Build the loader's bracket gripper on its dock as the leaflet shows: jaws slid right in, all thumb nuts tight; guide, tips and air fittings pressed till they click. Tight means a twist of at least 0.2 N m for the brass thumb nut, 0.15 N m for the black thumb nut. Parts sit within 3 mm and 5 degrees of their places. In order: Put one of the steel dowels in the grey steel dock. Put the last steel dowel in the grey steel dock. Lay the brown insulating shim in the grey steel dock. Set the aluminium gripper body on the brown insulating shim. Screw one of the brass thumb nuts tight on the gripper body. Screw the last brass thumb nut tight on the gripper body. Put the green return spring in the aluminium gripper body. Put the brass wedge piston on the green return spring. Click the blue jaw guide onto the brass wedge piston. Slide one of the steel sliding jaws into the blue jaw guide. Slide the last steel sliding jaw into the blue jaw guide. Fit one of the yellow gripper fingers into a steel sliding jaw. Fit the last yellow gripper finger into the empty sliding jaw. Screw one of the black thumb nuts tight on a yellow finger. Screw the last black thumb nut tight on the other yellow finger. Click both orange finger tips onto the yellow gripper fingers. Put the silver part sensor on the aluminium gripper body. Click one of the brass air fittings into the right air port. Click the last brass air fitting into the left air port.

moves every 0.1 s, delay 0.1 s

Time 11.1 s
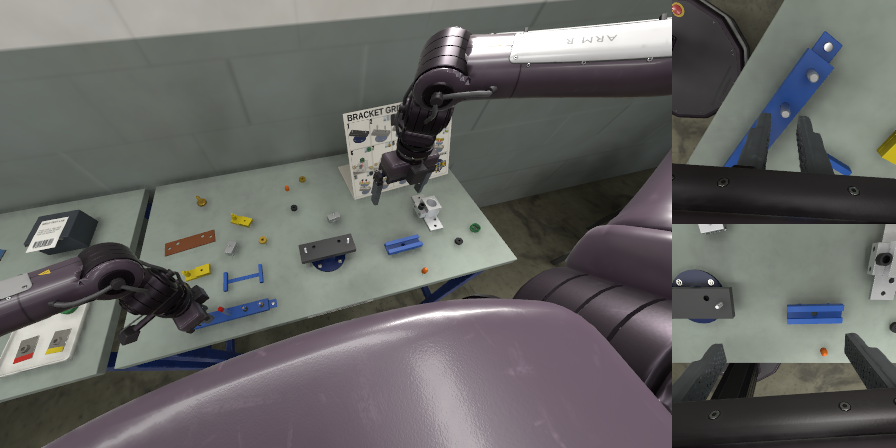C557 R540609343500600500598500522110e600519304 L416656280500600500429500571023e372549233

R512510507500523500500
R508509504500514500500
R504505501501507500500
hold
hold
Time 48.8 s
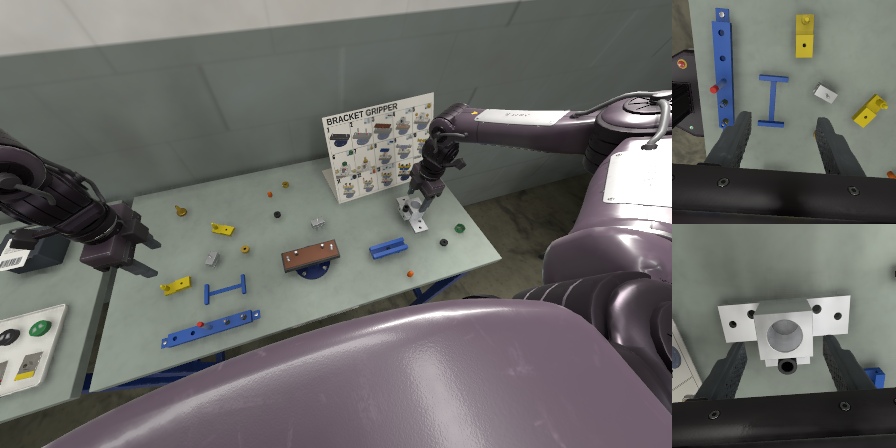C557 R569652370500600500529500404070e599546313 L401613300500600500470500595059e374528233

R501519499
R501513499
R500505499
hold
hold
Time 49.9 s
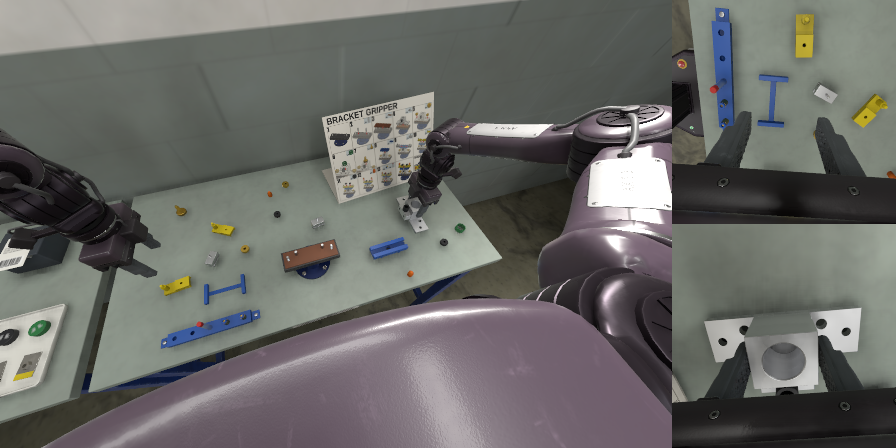C557 R570659370500600500529500404056e598549313 L401613300500600500470500595059e374528232

R500499499500500500490
R500499499500500500490
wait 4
R500497499
R499494498
R497484497500499500500
R493474495501497500500
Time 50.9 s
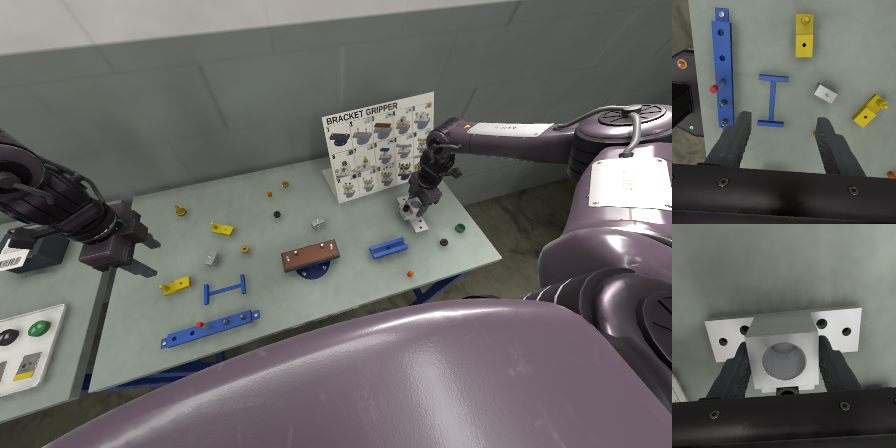C557 R569655369501600500530500405056e599548312 L401613300500600500470500595059e374528232

R481470487501491500500
R470474478500484500500
R462479475499480500500
R459483473499479500500e492491506
R458484473500479501500e490491507
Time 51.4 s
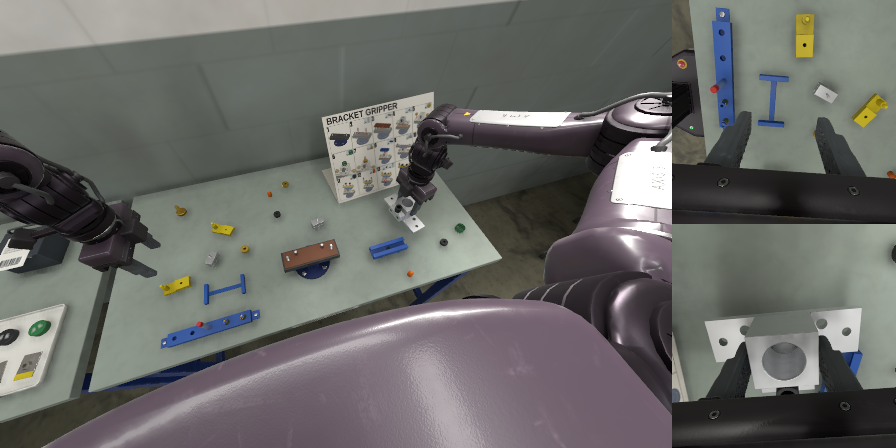C557 R551644358501600500560500420056e600543312 L401613300500600500470500595059e374528232

R459485472500478501500e488491508
R459485472500478500500
R459484472500479500500
R459484472500479500500
R459485472499478500500
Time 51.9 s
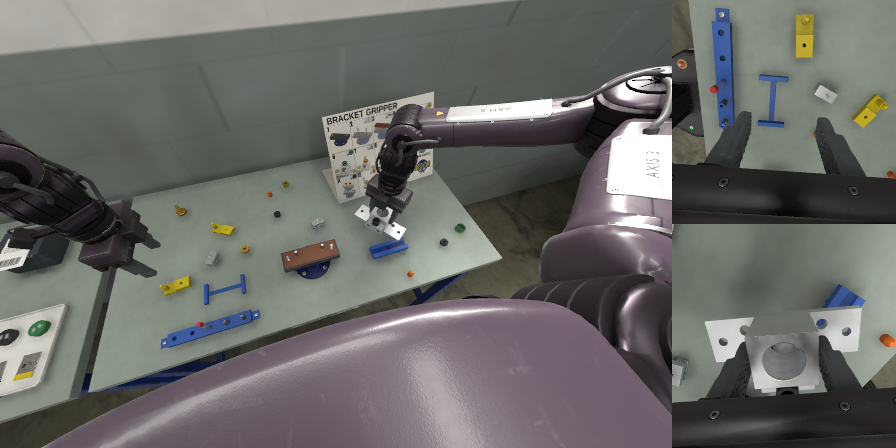C557 R528636343501600501587500451056e592539317 L401612300500600500470500595059e374528232

R458486473499478500500
R458489472500478501500e468491514
R459493472500478501500
R459496472500478500500
R458497471500478500500
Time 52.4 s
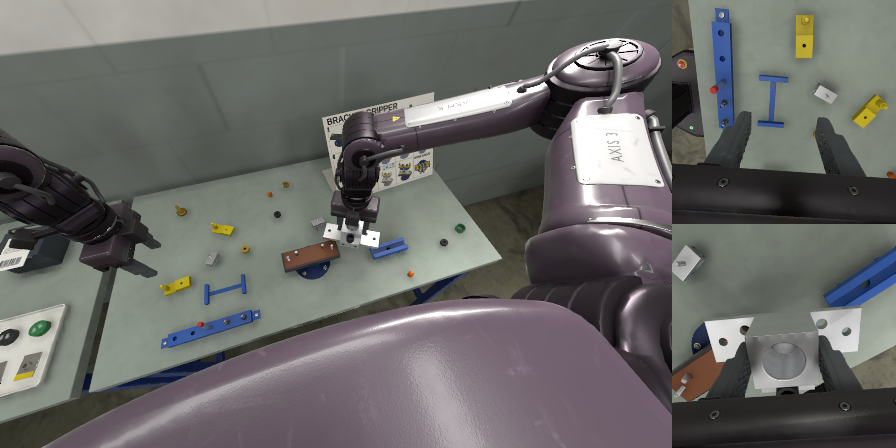C557 R507633329501600500599500488056e574535324 L401613300500600500470500595059e375528232

R459498472500478500500
R461498473500479501500e457498506
R464499475500481501500e459498503
R472500480500485501500e467500501
R482502486499490500500e476502500
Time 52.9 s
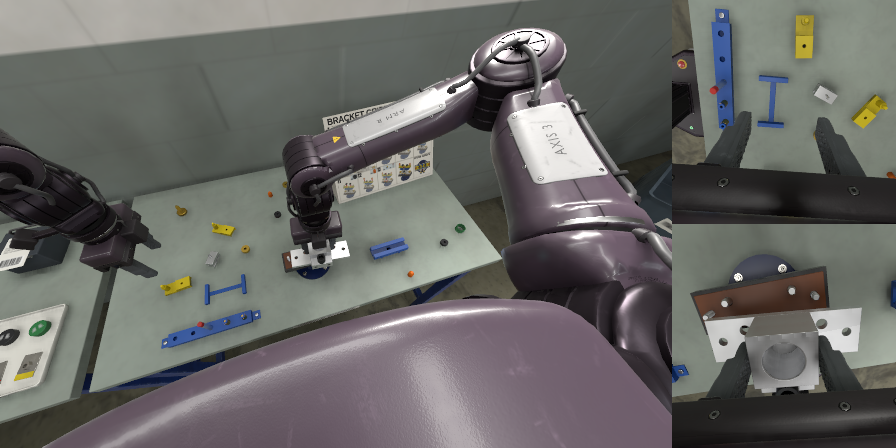C557 R487634316500600501597500525056e553535327 L401613300500600500470500595059e375528232

R492502494500495500500
R499501498
hold
R502498499
hold
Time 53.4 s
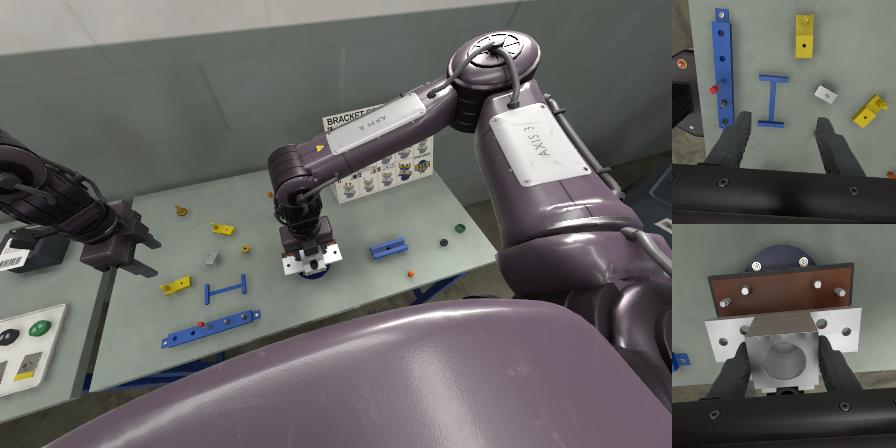C557 R484635314500600501596500530056e550535327 L401613300500600500470500595059e375528232

hold
hold
hold
R502498500
R503498500
hold
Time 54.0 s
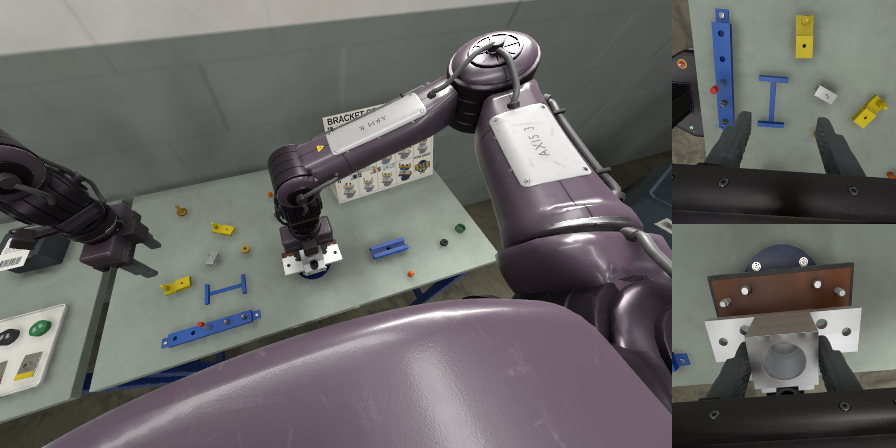C557 R484635314500600501596499530056e550536327 L401613300500600500470500595059e375528232

hold
R501498499
hold
R500498504
R497499513
R495500518499500500500
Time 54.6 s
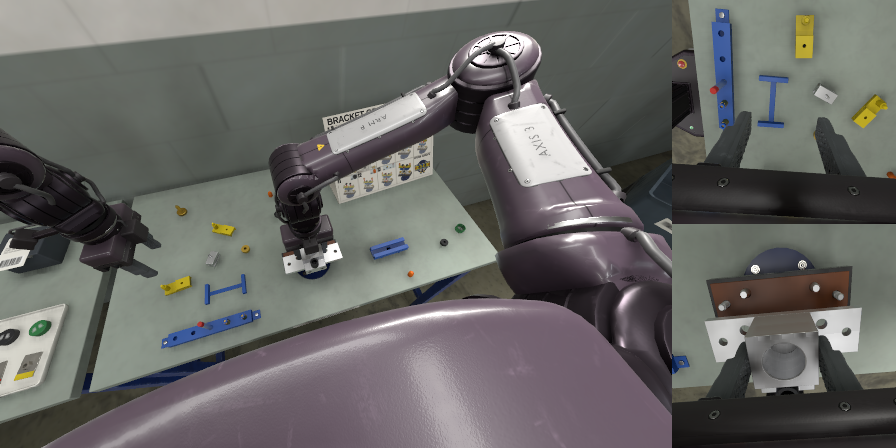C557 R484636317500600501596499530056e550536327 L401613300500600500470500595059e375528233

R494502517
R496503512
R500502505
R502501500
R502502498
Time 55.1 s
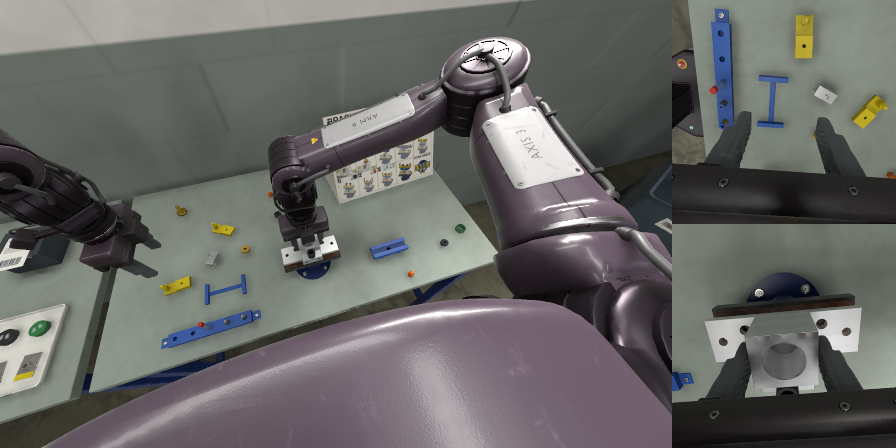C557 R482638323500600500596500530056e548537327 L401613300500600500470500595059e375528232

R501503499
R501503500
R501502499
R501500499
hold
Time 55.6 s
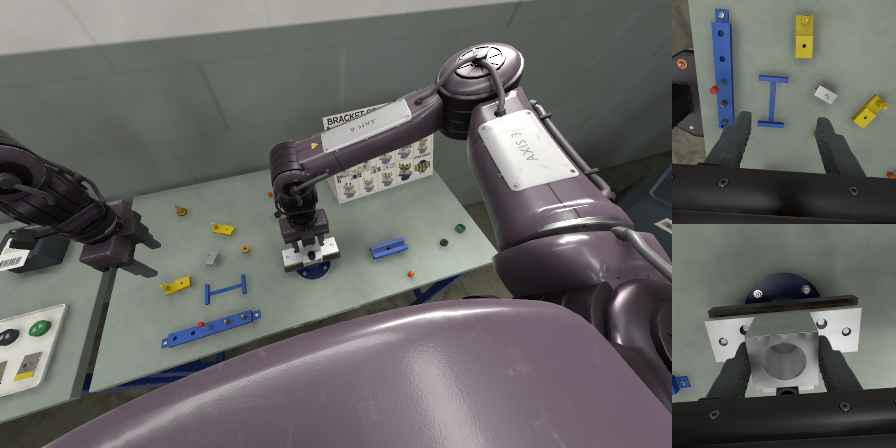C557 R482641323501600500596500530056e548539327 L401613300500600500470500595059e375528232

hold
R502500499
R502504499
R501505499
R501504499
hold
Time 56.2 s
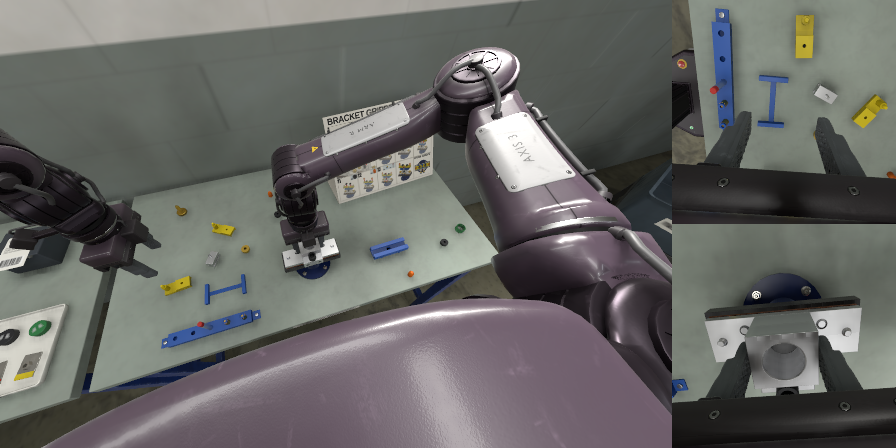C557 R481643323500600500596500530056e547540328 L401613300500600500470500595059e375528232

hold
R502500498
R502502498500500500510
R502502498500499500509
hold
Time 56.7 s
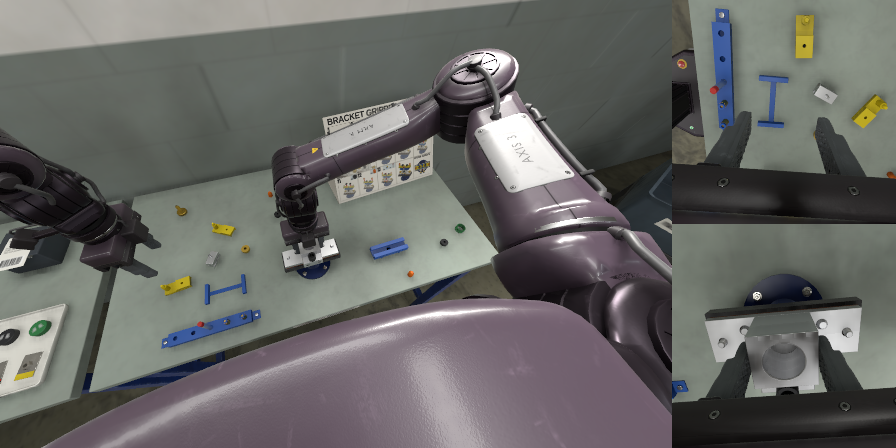C557 R481643323500600501596500530056e547540328 L401613300500600500470500595059e375528233

hold
hold
hold
hold
hold
R501494500 L505506504500497500500
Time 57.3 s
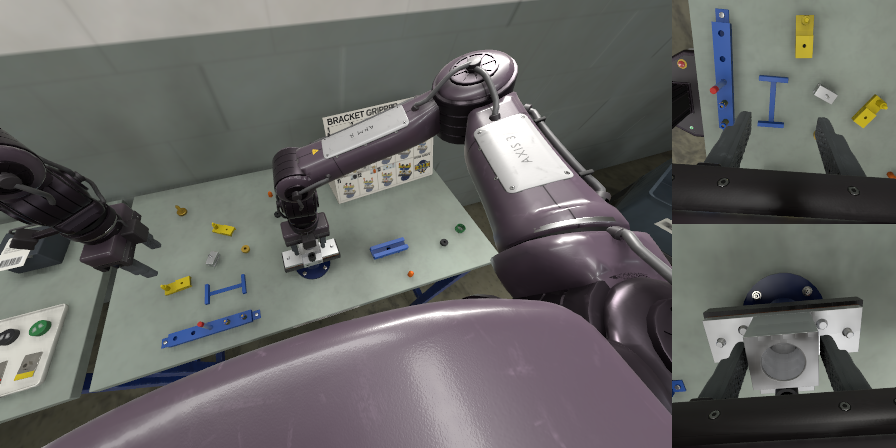C557 R482643323500600500595500530065e547540328 L401613300500600501470500595059e375528233

R501488500 L510515511500494500481
R501483500 L514523517500492500500
R503479501500501500500 L517529521500490500500
R516474504500503500500e517484498 L520532523500489500500
R530472509500504500500e532482497 L521534524501489500500
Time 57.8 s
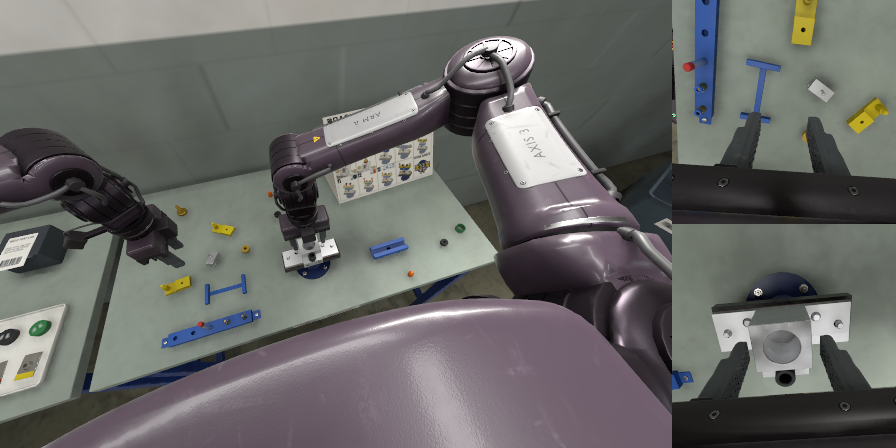C557 R484634324500600501596500528065e552535327 L409627310500600500455500589040e379531248

R541476512499506500500e541486495 L522534525501488500500
R547481514499507500500 L521534525501488500500
R549483516500508500500 L521534525501488500500
R549484516500508500500e542485484 L520534525501488500500e523519534
R548484515500507500500e539484481 L518533524501489500500
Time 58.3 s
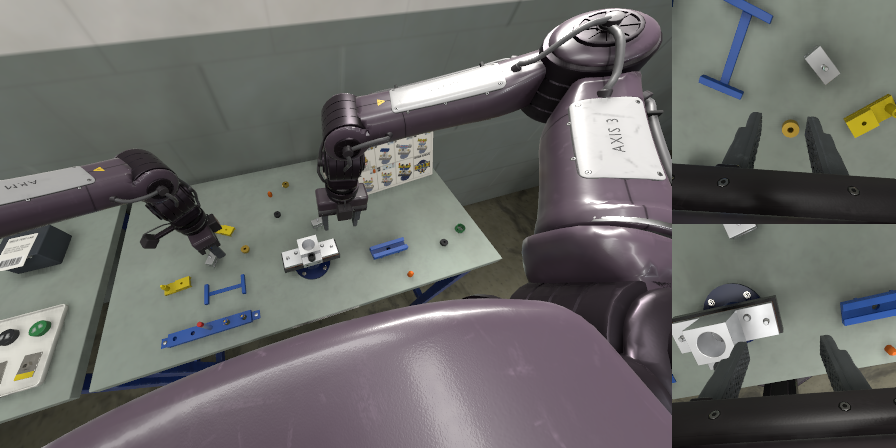C557 R509623332500600500599500515065e577527321 L419647324500600500436500577040e388540267

R548483515500507500500e540493480 L517531521501490500500
R548484515500508499500e538499480 L513526516501492500500
R548484516500508499500e533502480 L509519510500495500500
R546485515500507499500e528504481 L504511505500497500500
R541487513500506500500e524504482 L501505501
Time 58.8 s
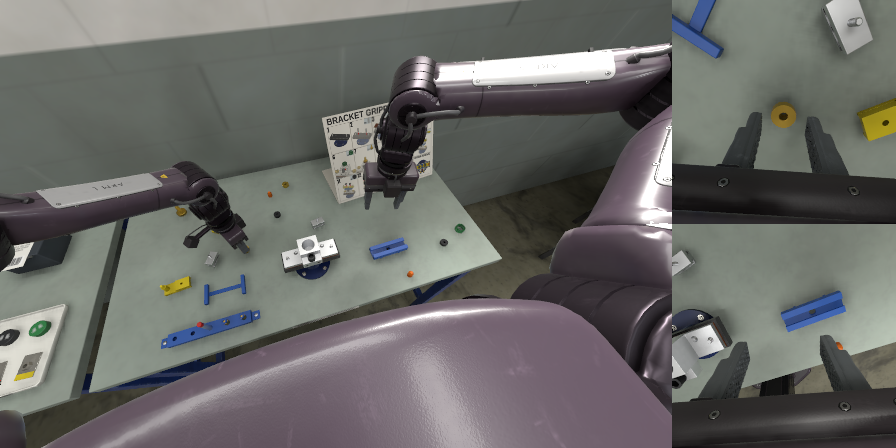C557 R535614341499600500600501501065e598527309 L425660332500600500426500568040e397549276

R531493509500505499500
R520498505500503499500
R508500502 L498500498
R502500500
hold
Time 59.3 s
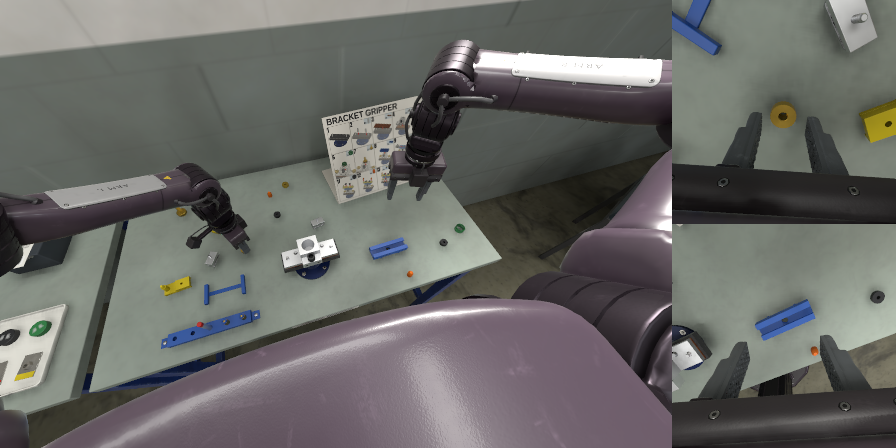C557 R545613345500600500600500496065e604529304 L425661332500600500426500567040e397550276

hold
hold
hold
R498499498
R497499498
hold
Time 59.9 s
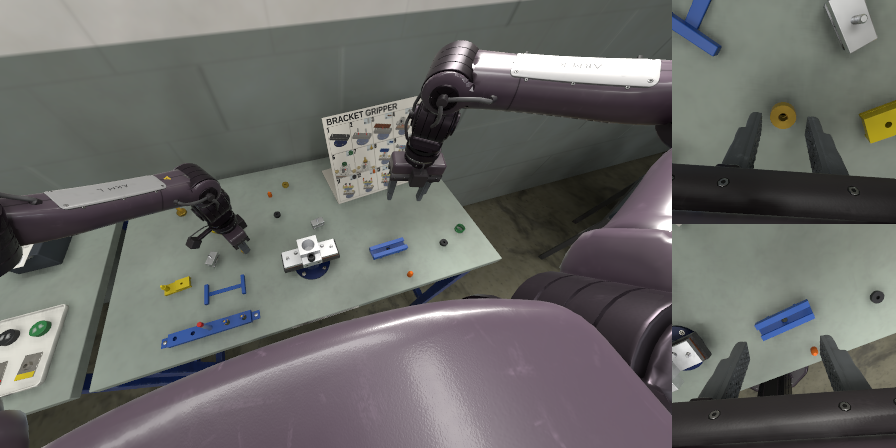C557 R544613345500600500600500496065e604528305 L425660332500600500426500567040e397550276

hold
hold
L501504499
L501509499
L500512498
L500511499
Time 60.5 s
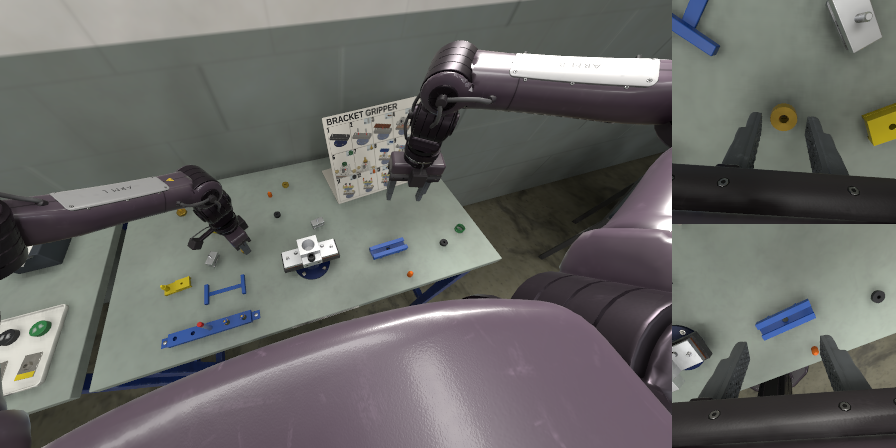C557 R544613345500600500600500496065e604528305 L425664332500600500426500567040e398552277

L500508499501501500500
L500504498
hold
hold
L500499499500500500460
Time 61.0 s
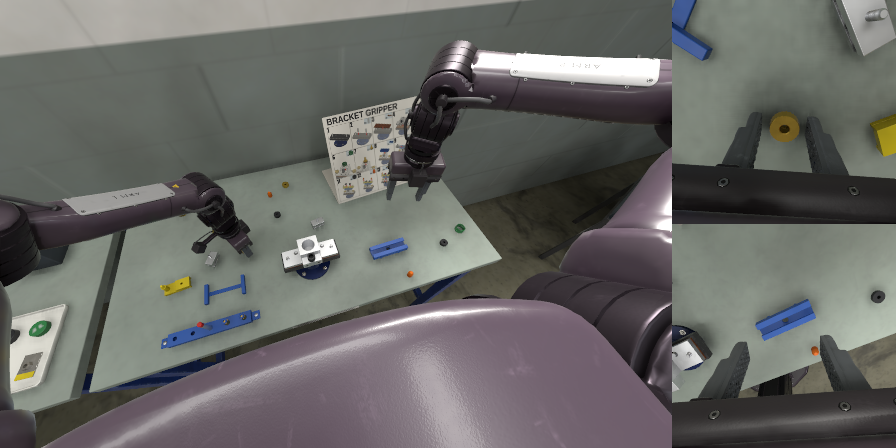C557 R544613345500600500600500496065e604528305 L425667332500600500427500568040e398553277

hold
hold
hold
hold
hold
hold
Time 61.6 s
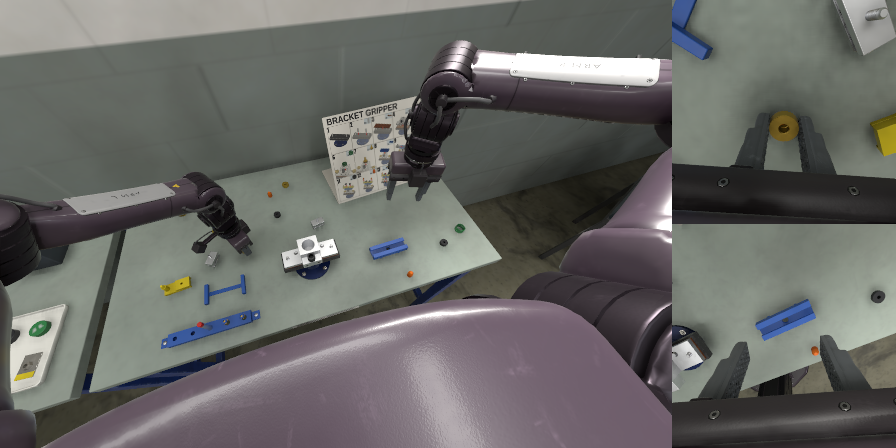C557 R544613345500600500600500496065e604528305 L425666332500600500427500568026e398553277

hold
L499498499
L500494499500499500500
L503484498500498500500
L507475496500496500500
L518469492500491500500
L530467488500485500500
